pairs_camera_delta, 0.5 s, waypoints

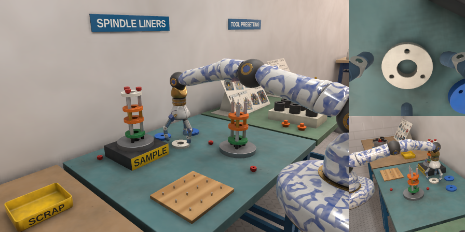R 27 93 1154, 4 96 28, -61 -20 77, 96, tips 0 -56 147, 48 28 147, -48 28 146. Base. Camera 1289, -4 -96 -29

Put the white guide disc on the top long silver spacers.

position x=-1 y=+25 z=+7 rotation rx=+0.3 ry=-0.6 rz=+0.0 grip=+1 thumb thumb_x=+0 thumb_y=+0 thumb_z=+0 index index_x=+0 index_y=+0 index_z=+0 middle middle_x=+0 middle_y=+0 middle_z=+0 | base forward=+0 left=+0 turn_left=+0.0
